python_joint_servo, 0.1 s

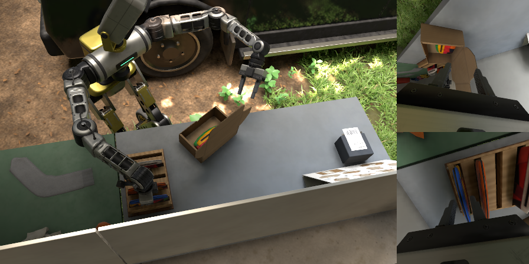R joints 101 30 -101 40 100 -94 -46, 600 -329 885, 0 0 -100, -82 57 0, 34. L joints 102 58 -95 68 137 -69 -83, 576 284 969, 33 -71 -63, 94 17 30, 55. Torso joints 271. Base. Camera 993 -538 2146, -32 39 -87, 72 70 5
right.servo_j([1.763, 0.526, -1.761, 0.696, 1.747, -1.640, -0.802])
right.gripper.move(0.034)
left.servo_j([1.784, 1.005, -1.652, 1.187, 2.391, -1.196, -1.444])
left.gripper.move(0.055)
torso.move(0.271)
base.move(0.000, 0.000, 0.000)

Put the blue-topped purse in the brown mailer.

right.servo_j([1.731, 0.536, -1.756, 0.715, 1.737, -1.609, -0.794])
